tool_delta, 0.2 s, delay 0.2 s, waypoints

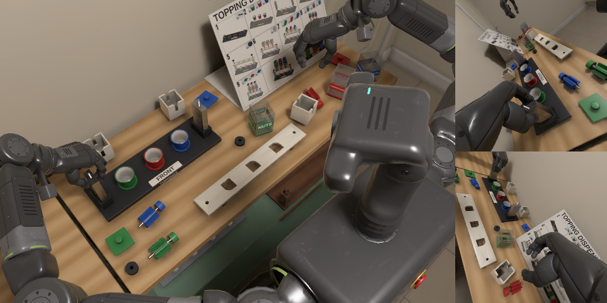R 213 688 746, 0 100 -1, -97 0 23, 31, tips 15 24 125, 24 70 125, 6 70 125, -10 40 66, -22 39 60. L -327 796 462, 2 100 1, -74 2 -67, 11, tips 15 -33 124, 22 -59 125, 6 -59 124, -10 -43 56, -22 -42 51. Base. Camera 905, -1 83 56, 100 1 0

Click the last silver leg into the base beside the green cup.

R559528509500500522541t500479500i500522500m500522500r500500500l500500499 L498500497499500500504t500503500i500497500m499497501r500501501l500500500 B500501500
